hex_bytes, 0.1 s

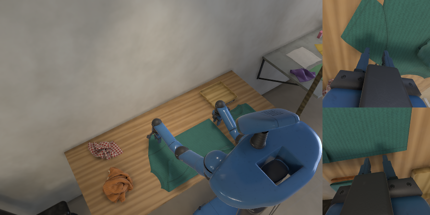R 404 1848 1371, 0 100 0, -53 0 85, 35. L -86 1849 1207, 0 100 0, 52 0 -85, 37. Base. Camera 2741, -2 77 64, 100 3 0

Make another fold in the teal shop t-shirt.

800800800800800800A0A8008008008008008009C3854800800
